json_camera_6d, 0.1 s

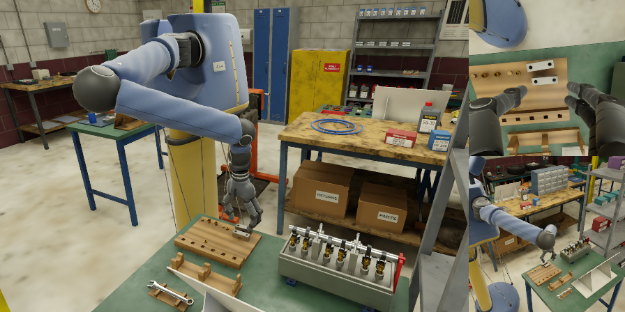R 26 238 1120, 3 91 41, 80 22 -56, 72, tips 0 -48 176, 15 46 178, -15 46 178. Camera 763, -2 -91 -41
{"arm": {"position": [0.026, 0.238, 1.120], "rotation": [0.598, -0.340, 0.726, 0.801, 0.223, -0.556], "gripper": 0.072, "thumb": [0.000, -0.048, 0.176], "index": [0.015, 0.046, 0.178], "middle": [-0.015, 0.046, 0.178]}}

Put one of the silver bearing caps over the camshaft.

{"arm": {"position": [0.023, 0.262, 1.131], "rotation": [0.612, -0.337, 0.715, 0.790, 0.230, -0.568], "gripper": 0.072, "thumb": [0.000, -0.048, 0.176], "index": [0.015, 0.047, 0.178], "middle": [-0.015, 0.046, 0.178]}}
